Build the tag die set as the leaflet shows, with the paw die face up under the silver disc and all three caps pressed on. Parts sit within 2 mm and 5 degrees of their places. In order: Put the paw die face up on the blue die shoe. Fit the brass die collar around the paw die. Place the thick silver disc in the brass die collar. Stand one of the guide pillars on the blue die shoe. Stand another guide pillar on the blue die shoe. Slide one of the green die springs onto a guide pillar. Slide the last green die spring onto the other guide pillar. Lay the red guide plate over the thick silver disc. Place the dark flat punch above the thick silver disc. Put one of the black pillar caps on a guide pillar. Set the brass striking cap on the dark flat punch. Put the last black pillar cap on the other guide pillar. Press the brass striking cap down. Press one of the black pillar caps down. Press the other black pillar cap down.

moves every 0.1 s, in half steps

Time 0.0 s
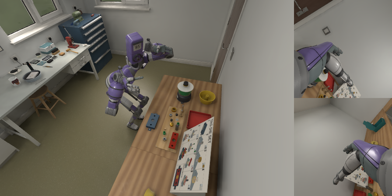C546 R476660436597484482480492402096t515488623i521606624m504606625r487607622e409736445 L523661535518484403402501482096t515512623i521394624m504394625r487393622e542709609

hold
R500498500 L500498500
R498490501e503492501 L498490501e499504481
R498480501e503484501 L498480501e499506469
R498474501e501476502 L497474499e497500471
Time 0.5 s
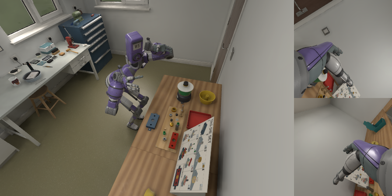C546 R475657436597484482480492402096t515488623i521606624m504606625r487607622e410734445 L523658535518484403402501482096t515512623i521394624m504394625r487393622e541710606

R498466501e499468503 L497466499e495490472
R497458499e498462501 L498458501e490484475
R499452498e498454501 L500452500499500498500e490478478
R500446500499500498500e493446500 L500446500e489474473
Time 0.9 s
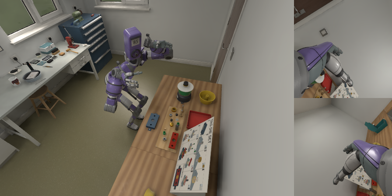C546 R475648436597484482480493402096t515488623i521606624m504606625r487607622e409725445 L522649535518484403402501482096t515512623i521394624m504394625r487393622e540706600

R501450502e491448501 L500450500e490472475
R500454500e494454502 L500456500e490472482
R498460501e498458501 L500460500e490474485
R500468500e498466501 L500466500e492476488
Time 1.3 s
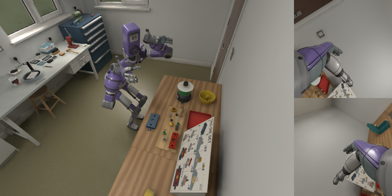C546 R475638436597483482480492402096t515488623i521606624m504606625r487607622e408715445 L522639535518484403402501482096t515512623i521394624m504394625r487393622e538700596

R500470500e498468501 L500468500e492478491
R500468500e501468502 L500468500e493478493
R500460500e498460501 L500462500e492472488
R500464500e498462501 L500464500e492474488
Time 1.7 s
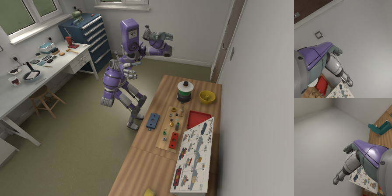C546 R475630436597483482480492402096t515488623i521606624m504606625r487607622e407707445 L522631535518484403402501482096t515512623i521394624m504394625r487393622e536695594

R498468501e499468503 L500468500e493476493
R500462500e499464503 L500462500e492470491
R500456500e498456501 L500456500e491466490
R500458500e500458500 L500458500e491468490
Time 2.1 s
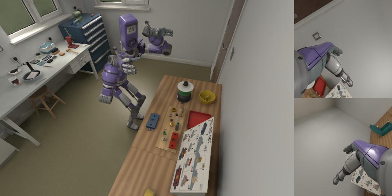C546 R475622436597483482480492402096t515488623i521606624m504606625r487607622e407699446 L522623535518484403402501482096t515512623i521394624m504394625r487393622e534689592

R500462500e501462502 L500460500e491470490
R498460501e499460503 L498458501e491468490
R498456501e499456503 L498456501e489466491
R497454499e501456502 L497456499e489466491
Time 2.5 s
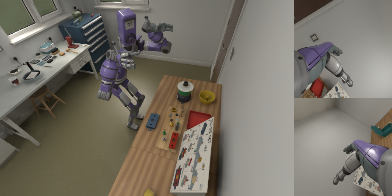C546 R474612436597483482480492402096t515488623i521606624m504606625r487607622e407690446 L522613535518483403402502482096t515512623i521394624m504394625r487393622e532681590

R500460500e504464502 L500460500e488470493
R500458500e504460502 L500456500e487470492
R498454501e504458502 L498454501e484468491
R497452499e508460504 L498454501e483468492
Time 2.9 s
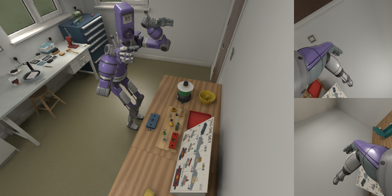C546 R474603436597483482480492402096t515488623i521606624m504606625r487607622e408680447 L522604535518483403402502482096t515512623i521394624m504394625r487393622e529674588

R500456500e511464505 L500456500e481472496
R500456500e513464505 L500456500e477474494
R500458500e516466509 L500458500e474476493
R502462499e518472512 L502462499e471482496
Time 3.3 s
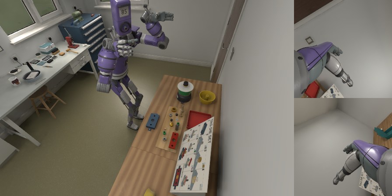C546 R474593436597483482480492402096t515488623i521606624m504606625r487607622e410672448 L522594535518483403402502482096t515512623i521394624m504394625r487393622e524668587

R504472499e519480514 L503472498e468490500
R506482498e518488512 L505484497e472498495
R508492497501500502500e520496508 L506492498e478504486
R506498498e521500505 L506498498501500502500e485508481
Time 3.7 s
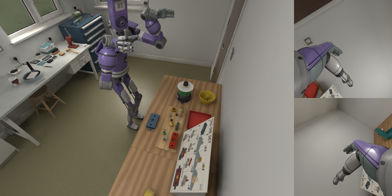C546 R475589436597484482480492402096t515488623i521606624m504606625r487607622e415670451 L523590535518484403402501482096t515512623i521394624m504394625r487393622e518668585

R502498499e513500501 L502500499
hold
hold
hold
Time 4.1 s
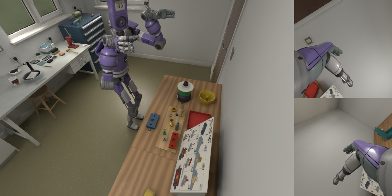C546 R476589436597484482480492402096t515488623i521606624m504606625r487607622e416670451 L523590535518484403402501482096t515512623i521394624m504394625r487393622e517668584

R498498501
L500498500 B500499500
B500497500
B500495500
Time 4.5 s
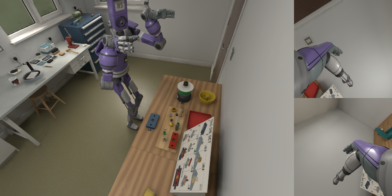C546 R476589435597484482480492402096t515488623i521606624m504606625r487607622e416670450 L523590534518484403402501482096t515512623i521394624m504394625r487393622e517668583

B500492500
B500490501
B500488501
B501486501
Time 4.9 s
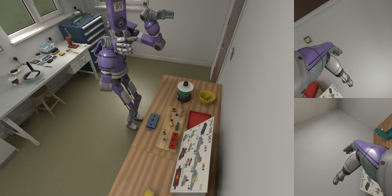C546 R474589431597484482480492402096t515488623i521606624m504606625r487607622e415670447 L521590530518484403402501482096t515512623i521394624m504394625r487393622e515668580

B501483501
B500481501
B500479501
B501478501
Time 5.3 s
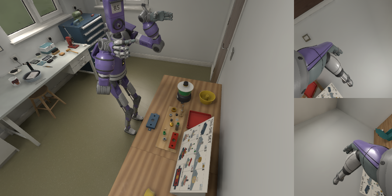C546 R471589423597484482481493402096t515488623i521606624m504606625r487607622e412670439 L518590522518484403402501481096t515512623i521394624m504394625r487393622e513668573

B501476501
B500474501
B500473501
B501471501
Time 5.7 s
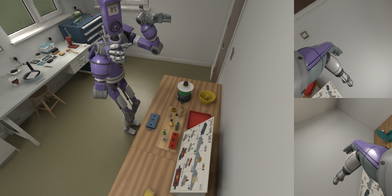C546 R468589413597484482481492402096t515488623i521606624m504606625r487607622e409670429 L514590512519484403402501481096t515512623i521394624m504394625r487393622e509668562

B501469501
B501468502
B501466502
B501465501
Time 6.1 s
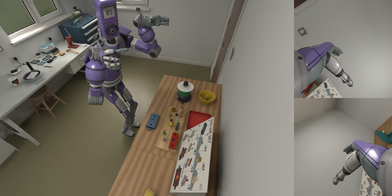C546 R463589399597484483482492402096t515488623i521606624m504606625r487607622e404670415 L510590499519484403402501481096t515512623i521394624m504394625r487393622e504668550

B501465501
B501463502
B501462502
B500461502
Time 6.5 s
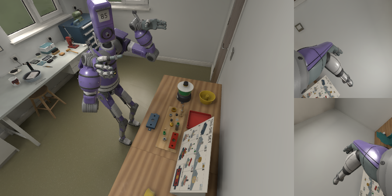C546 R459589384597484483482492402096t515488623i521606624m504606625r487607622e399670400 L504590484520484403402501480096t515512623i521394624m504394625r487393622e498668535

B500461502
B501461502
B501460502
B501460502
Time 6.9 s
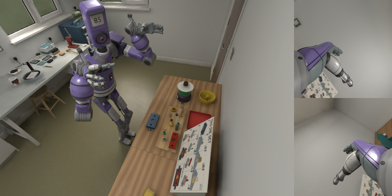C546 R453589368597484484483492402096t515488623i521606624m504606625r487607622e394670384 L498590468520484403402501479096t515512623i521394624m504394625r487393622e492668519

B501460501
B501460501
B501460502
B501460502
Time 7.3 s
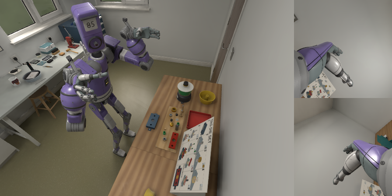C546 R448589352597484485483493402096t515488623i521606624m504606625r487607622e389670367 L492590452521484403402501479096t515512623i521394624m504394625r487393622e486668503

B501461502
B501461502
B501462502
B501462502
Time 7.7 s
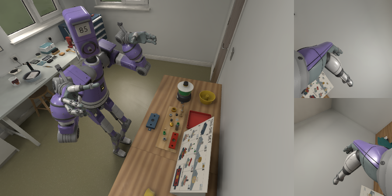C546 R443589337598484485484492402096t515488623i521606624m504606625r487607622e384670351 L487590437521484404402501478096t515512623i521394624m504394625r487393622e480668488

B501464502
B501465501
B501465501
B501466501
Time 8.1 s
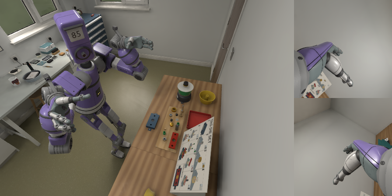C546 R439589322598484486484492402096t515488623i521606624m504606625r487607622e379670336 L482590423522484404402501478096t515512623i521394624m504394625r487393622e475668473

B500469502
B500470502
B501472501
B501473501
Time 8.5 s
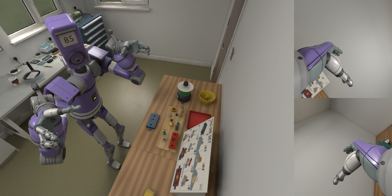C546 R435589310598483486485492401096t515488623i521606624m504606625r487607622e375670324 L478590411522484404403501478096t515512623i521394624m504394625r487393622e471668461

B501474501
B500476501
B500478501
B500481501
